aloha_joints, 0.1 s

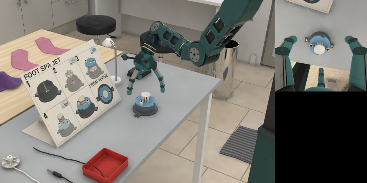R joints 11 25 72 40 -99 87, 520 -14 113, 3 0 -100, -5 -100 0, 146, tips 0 -81 153, 70 41 153, -70 41 153. Torso joints 811. Base. Camera -461 1026 899, 61 -62 -50, -71 -71 2
[0.194, 0.430, 1.249, 0.706, -1.725, 1.512, 0.99, 0.000, -0.081, 0.153, 0.070, 0.041, 0.153, -0.070, 0.041, 0.153, 0.811, 0.000, 0.000, 0.000]

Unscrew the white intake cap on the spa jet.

[0.196, 0.425, 1.172, 0.697, -1.672, 1.487, 0.85, 0.000, -0.070, 0.153, 0.060, 0.035, 0.153, -0.060, 0.035, 0.153, 0.811, 0.000, 0.000, 0.000]
